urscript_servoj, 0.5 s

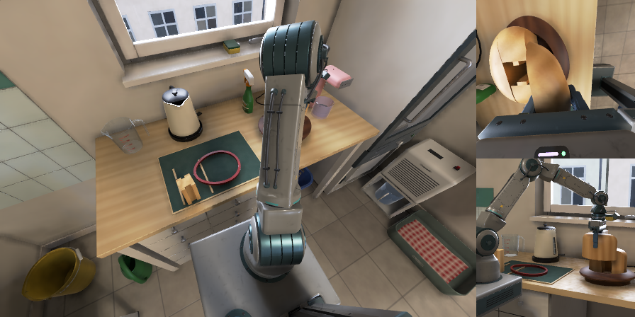R joints 19 32 -29 89 17 63 35, 485 -345 197, 0 0 -100, -100 -6 0, 50. Torso joints 573. Base. Head -22 53. Camera -7 122 696, 56 -23 -80, -37 -93 0
servoj([0.3346, 0.5665, -0.5027, 1.5469, 0.2938, 1.1032, 0.6071])
rq_move(138)
set_torso([0.573])
set_base([0.000, 0.000, 0.0000])
set_head([-0.3837, 0.9244])

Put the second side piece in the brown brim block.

servoj([0.4107, 0.6927, -0.4722, 1.4760, 0.3412, 1.0491, 0.5515])
rq_move(162)
set_base([0.000, 0.000, 0.0001])
